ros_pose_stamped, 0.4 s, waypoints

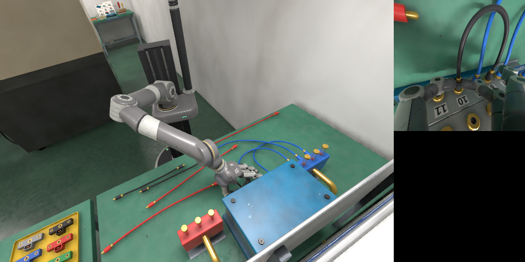R 689 291 58, 20 51 -84, -34 84 42, 10, tips 0 -19 158, 30 95 176, 0 14 160, -30 95 176. Base. Camera 1047 119 811, -72 3 -70, 16 98 -12
pose: {position: {x: 0.6886, y: 0.2910, z: 0.0581}, orientation: {x: -0.143, y: 0.948, z: 0.245, w: 0.144}}
gripper: {position: 0.0097}
thumb: {thumb_x: 0.0000, thumb_y: -0.0190, thumb_z: 0.1583}
index: {index_x: 0.0303, index_y: 0.0948, index_z: 0.1760}
middle: {middle_x: 0.0000, middle_y: 0.0140, middle_z: 0.1600}
ring: {ring_x: -0.0303, ring_y: 0.0950, ring_z: 0.1759}
base: {forward: 0.0000, left: 0.0000, turn_left: 0.000}

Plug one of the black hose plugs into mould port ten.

pose: {position: {x: 0.6927, y: 0.2946, z: 0.0587}, orientation: {x: -0.163, y: 0.946, z: 0.247, w: 0.132}}
gripper: {position: 0.0000}
thumb: {thumb_x: 0.0000, thumb_y: -0.0009, thumb_z: 0.1470}
index: {index_x: 0.0303, index_y: 0.0947, index_z: 0.1761}
middle: {middle_x: 0.0000, middle_y: -0.0137, middle_z: 0.1401}
ring: {ring_x: -0.0303, ring_y: 0.0951, ring_z: 0.1758}
base: {forward: 0.0001, left: 0.0000, turn_left: 0.000}
